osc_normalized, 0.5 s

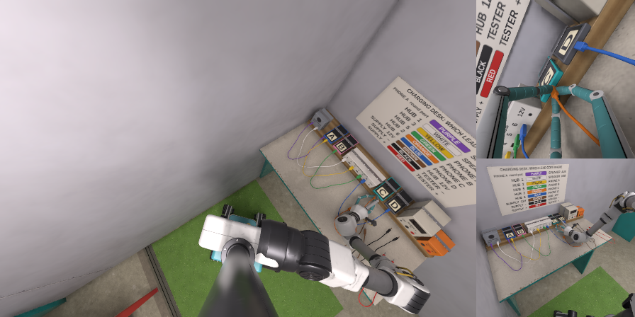R 399 -701 42, 71 -67 -22, -15 16 -97, 1, tips 0 -11 196, 2 3 199, -4 3 199. Base. Camera 24 8 1140, 35 9 -93, 24 -97 0

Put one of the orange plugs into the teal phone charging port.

[-0.084, 0.081, -0.007, 0.000, 0.000, 0.000, 0.76, 0.000, -0.184, 0.082, 0.293, 0.168, 0.141, -0.286, 0.167, 0.136, 0.000, -0.003, 0.000]
